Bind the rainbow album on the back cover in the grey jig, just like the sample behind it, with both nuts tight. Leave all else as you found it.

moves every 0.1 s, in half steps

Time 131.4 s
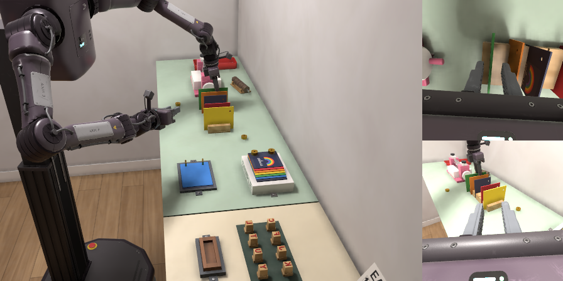C530 R464664591546518587589485456028e393625471 L504700711517599502511500401028e431586695

L497514498
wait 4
L497498498500500500472
hold
hold
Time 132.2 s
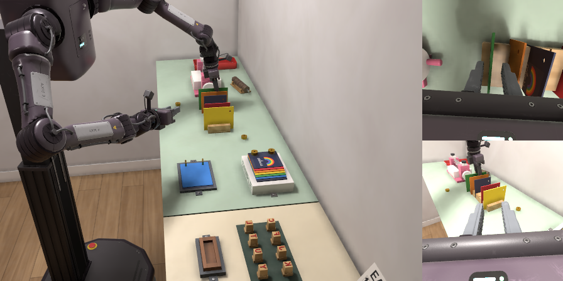C530 R464664591546518587589485456028e393625471 L504701711517598502511500401028e432588694

hold
hold
hold
L498496496
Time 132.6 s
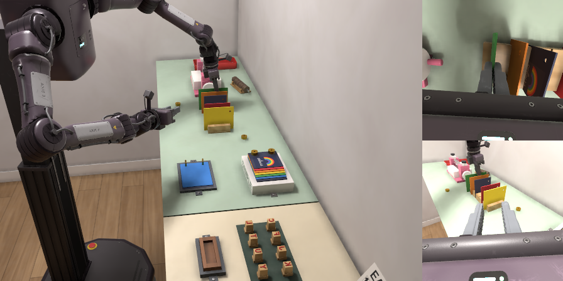C530 R464664592546518587589485456028e393625471 L504701712517598502511500401002e432588694

hold
L498492496
L498482496
L498464496
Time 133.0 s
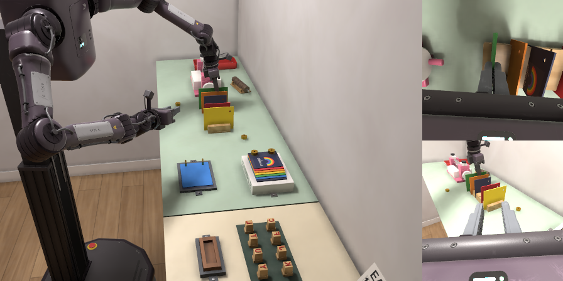C530 R464664592546518587589485456028e393625471 L504700712517598503511501401002e431587694

L496442495
L495418496
L495398496e474464525
L493394492499498502500e471468518
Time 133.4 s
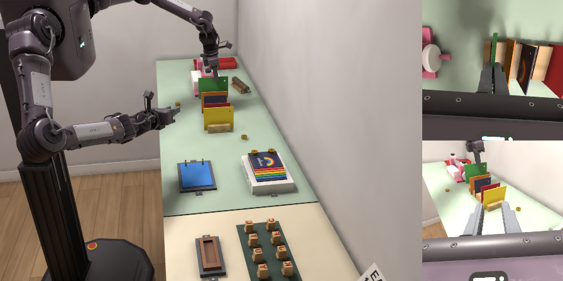C530 R464664591546518587589485456028e393625471 L504683711518598502511500401002e426579700

L490402477495494504500
L484424448489484504500
L475458416484474508500
L470482394479468512500
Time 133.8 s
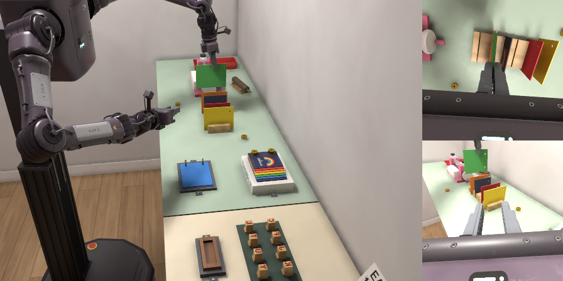C530 R464664592546518587589485456028e393625471 L501668700515599496522493403002e420574703

L466492382475466514500
L464496375475464516500
L464498375477464518500
L463498377477464518500e512504491
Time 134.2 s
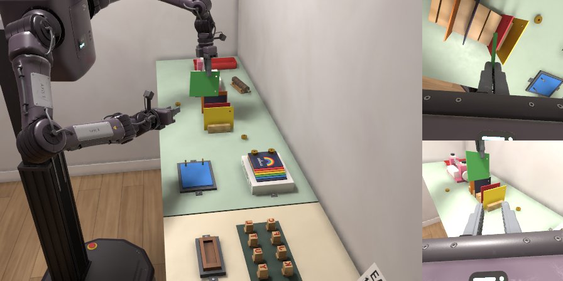C530 R464664591546518587589485456028e393625471 L494667674506598481549481415002e420576703

L464496378478464519500e517502490
L464494378479464522500
L466496376480464523500
L466496379480464523500
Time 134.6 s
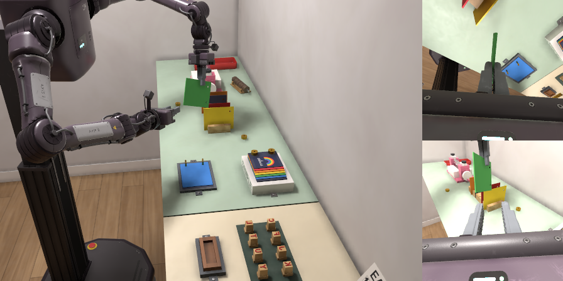C530 R464664591546518587589485456028e393625471 L487667647498594467573479435002e424578701

L467494385482466524500
L472494401484472521500
L480496430489480514500
R501500506 L487498460494490508500
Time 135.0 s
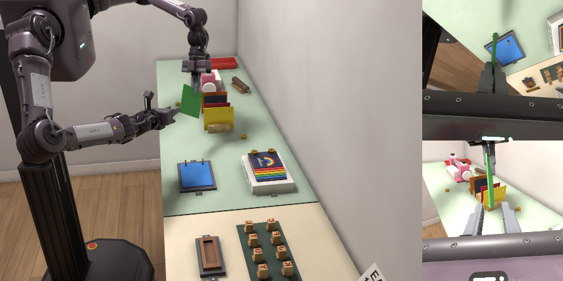C530 R464664591546518587589485456028e393625471 L481666626493589456588485454002e427581698

R507502518 L494498485498496503500
R516506535 L497498498e505494496
R523508550
R523508550e534526541
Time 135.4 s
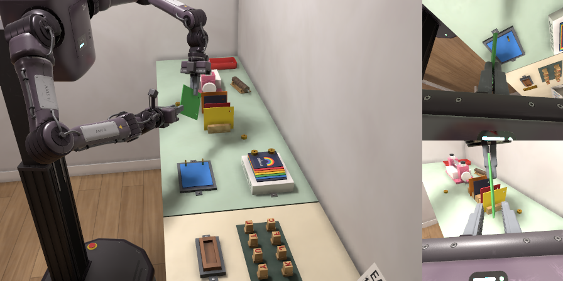C530 R468665598546518587589485456028e397630477 L481666624492589455589485456002e428581698

R518508539e530518533
R510504523
R502500507
hold
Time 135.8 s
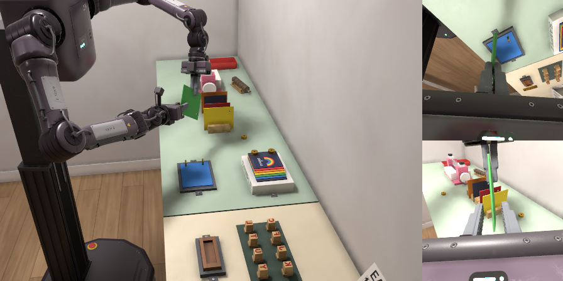C530 R471667605546518587589485456028e401633482 L481666625492589455589485456002e428581698

hold
hold
R498500499500500500472
hold
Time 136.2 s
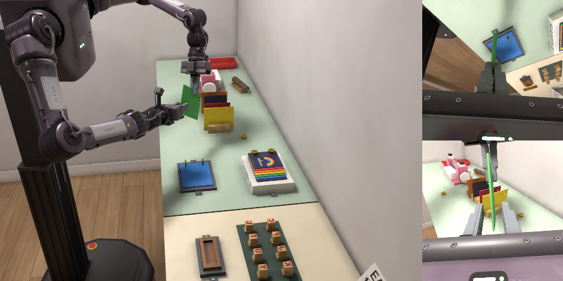C530 R471667604546518587589485456028e401633481 L481666625492589455589485456002e428581698

R497498500
hold
hold
hold
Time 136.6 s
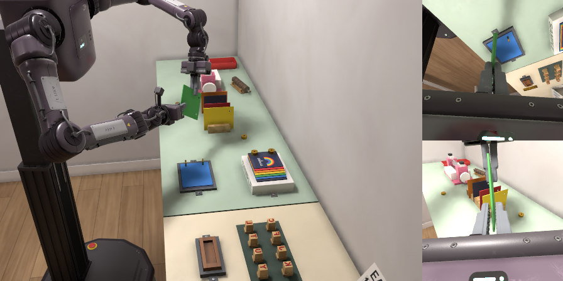C530 R471667605546518587589485456003e401633482 L481666625492589455589485456002e428581698

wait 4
L497498498500500500526
R497498498500500500500
hold
hold
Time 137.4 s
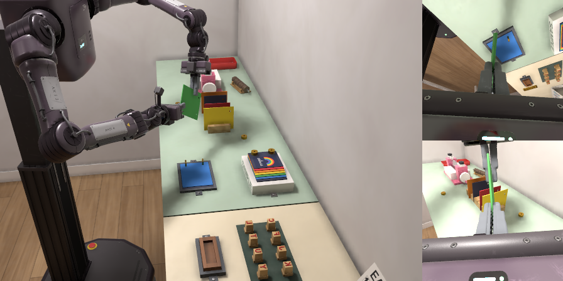C530 R471667605546518587589486456002e401633482 L481666625492589455589485456009e428581698

hold
hold
R496502495 L497494500
R496508489502500501500 L498486506
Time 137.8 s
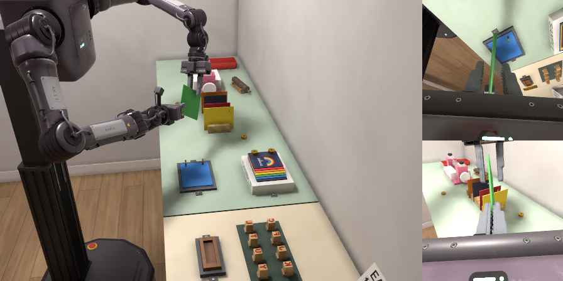C530 R471667604546518587589485456002e401633481 L481666625492589455589486456028e428581698

R497522478506502509500 L500480503501500498500
R499534459512502524500 L503482492503498492500
R503546440519504542500 L504500471507498488500
R509552424528506559500 L505526446509496482500
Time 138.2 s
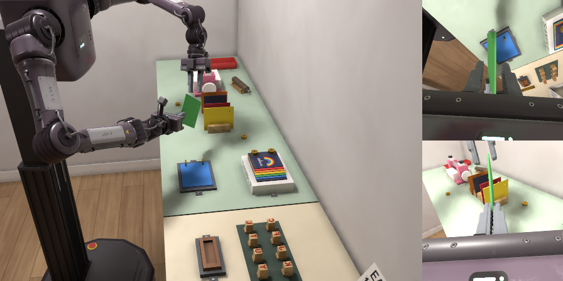C530 R471674596544519588589506454002e397632479 L482663623497590457588482456028e428580698

R513558417534508568500 L506544429512494477500
R514558415533508572500 L506548422514494475500
R514556415532508574500 L506548422514496475500e547520455
R514556415532508574500 L507550425514496475500
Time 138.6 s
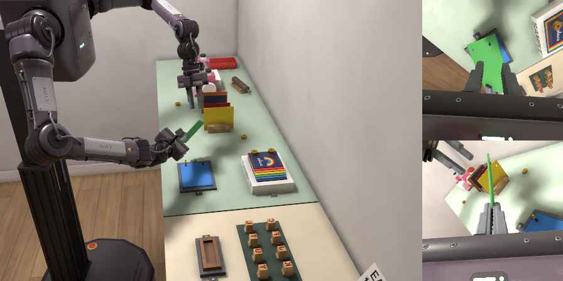C530 R474687578539520590567561458002e394631477 L484674607514593466586471457028e436585691

R514556418530508573500 L507548425515494474500
R513556420529508574500 L504548425515494474500
R511554426524506568500 L505548424514496475500
R507550440519506554500 L507548425514496475500
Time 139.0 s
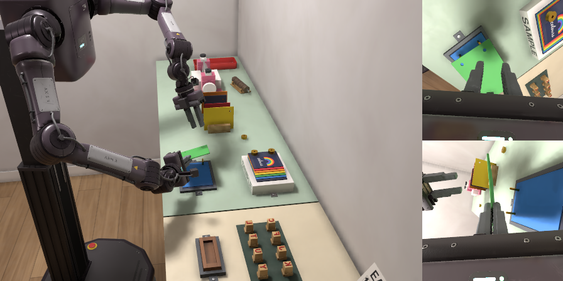C530 R478700560533520592521594472002e397632479 L486685590533592477581460457028e446593675

R507540460512504537500 L506546429514494475500e535538401
R500526483506502519500 L505544431514494475500e527536398
R498512496 L503536442513496480500
L500524460508496486500
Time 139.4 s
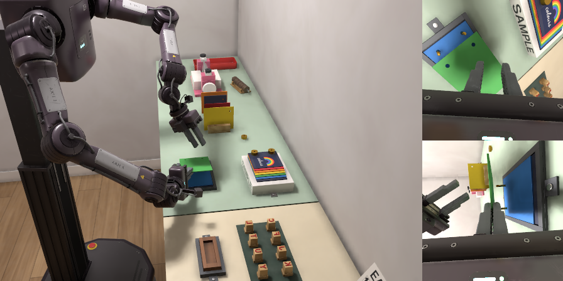C530 R479706554531520593503597478002e401633483 L487695575549586488575451455028e452601654

R498500503500500500500 L498512479503498492500
L499504494
hold
L499498504500500500500
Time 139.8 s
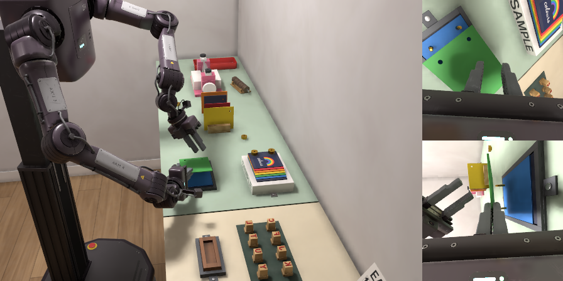C530 R479707554531520593503598478002e401633483 L487697572552585490574450455028e452603649

hold
hold
hold
hold
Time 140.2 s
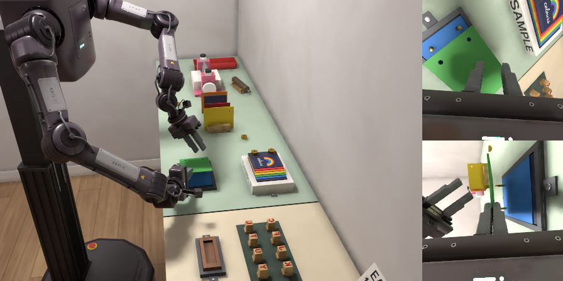C530 R479707554531520593503597478002e401633483 L487697572552585490574450455028e452603649

R496496505 L498500506
hold
hold
hold
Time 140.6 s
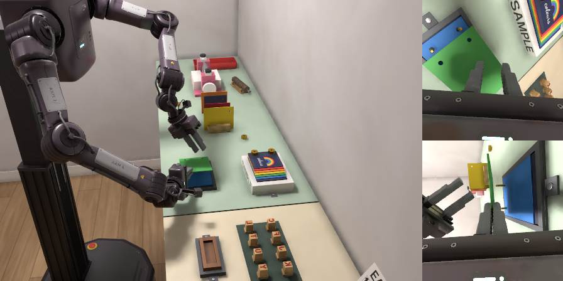C530 R479707555531520593503597478002e401633483 L487697572552585490574450455028e452603650

R499500512
R497500520
R497502528
R497504528
